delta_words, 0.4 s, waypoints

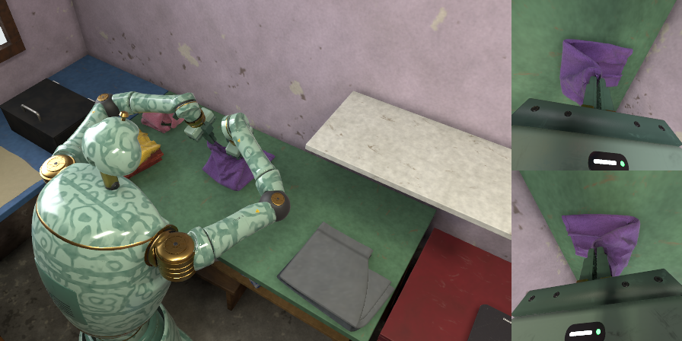R -49 1139 1185, 8 92 39, -46 38 -80, 4. L -163 1140 1255, 34 92 21, 58 -38 72, 4. Base. Camera 1296, 0 72 69, 100 0 0

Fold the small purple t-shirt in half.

R right 29 down 19 away 41 tipaway 4 tipright 3 open 2 L right 25 down 19 away 36 tipaway 4 tipright 3 open 2 B500500500
